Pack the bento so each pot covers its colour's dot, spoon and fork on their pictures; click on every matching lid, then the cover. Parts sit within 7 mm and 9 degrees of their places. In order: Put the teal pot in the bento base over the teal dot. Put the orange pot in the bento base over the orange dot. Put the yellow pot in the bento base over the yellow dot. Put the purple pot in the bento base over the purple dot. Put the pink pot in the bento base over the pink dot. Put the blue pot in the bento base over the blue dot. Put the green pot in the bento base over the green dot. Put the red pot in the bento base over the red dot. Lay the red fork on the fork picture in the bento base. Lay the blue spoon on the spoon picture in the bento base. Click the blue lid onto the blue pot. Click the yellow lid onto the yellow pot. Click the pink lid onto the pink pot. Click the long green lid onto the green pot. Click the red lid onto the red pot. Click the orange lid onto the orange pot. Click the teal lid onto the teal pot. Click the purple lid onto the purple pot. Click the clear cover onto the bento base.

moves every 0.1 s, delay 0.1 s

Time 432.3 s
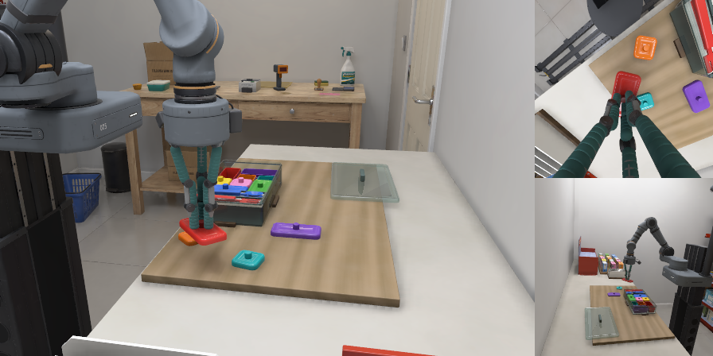C519 R469577420501600499505501600011e435455429

R503494551501511501500
R503495551501511500500
R502497552501511500500
R501498552500512500500
R503498552500512500500e504501527
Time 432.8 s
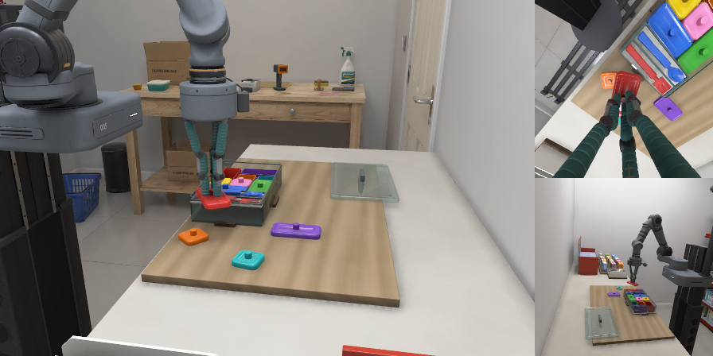C519 R470574449500600499526501597011e437452445

R503499552501511500500e504502527
R503500552501511500500e507504528
R503501551501512500500e508504528
R503501552501512500500e508507529
R503501552501511500500
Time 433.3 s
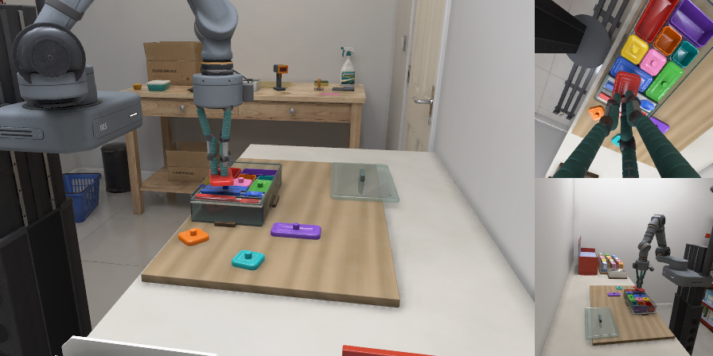C519 R471574474500600499544501590011e440454458

R502502550501511500500
R502502546501510500500
R502502537501508500500
R501501526501506500500
R501500515501504500500
